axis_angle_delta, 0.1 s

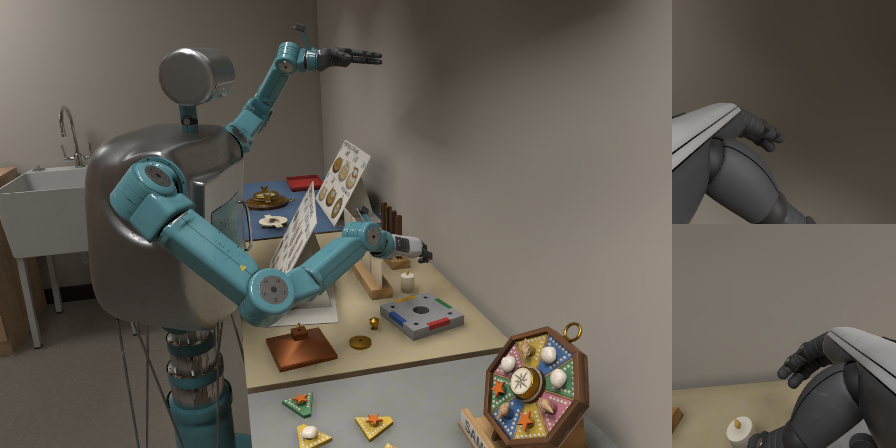R 553 121 138, -4 77 -64, 100 6 0, 62, tips 15 8 124, 21 86 126, 4 85 125. L 436 353 624, 78 -62 -9, -61 -79 4, 96, tips 15 12 123, 21 -106 124, 4 -106 125. Base. Camera 566 -1136 648, -14 94 -32, 99 14 -4

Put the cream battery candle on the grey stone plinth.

right position: 0.4 3.2 -4.3; rotation: -0.96 -0.08 -0.27 3.6; gripper: 6.2; thumb: 0.0 0.0 0.0; index: 0.0 0.0 0.0; middle: 0.0 0.0 0.1
left position: 0.0 0.0 0.0; rotation: -0.25 -0.48 -0.84 0.1
